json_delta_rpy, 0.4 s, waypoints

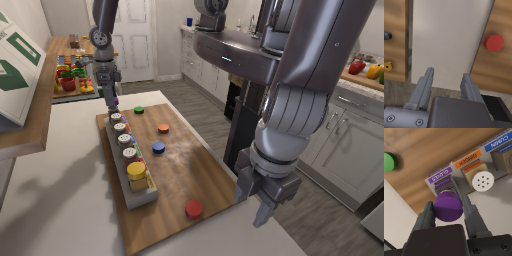R 466 -194 150, 0 0 -100, 33 94 0, 46. L 298 401 164, 0 0 -100, 0 -100 0, 47. Base. Camera 525 525 495, -43 -71 -57, -88 47 7

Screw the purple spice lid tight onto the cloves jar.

{"right": {"position": {"x": 1.5, "y": -3.9, "z": 0.2}, "rotation": {"roll": 0.0, "pitch": 0.1, "yaw": 3.5}, "grip": 0.43}, "left": {"position": {"x": -0.2, "y": 0.4, "z": -0.1}}, "base": {"forward": 0.1, "left": -0.1, "turn_left": 0.0}}
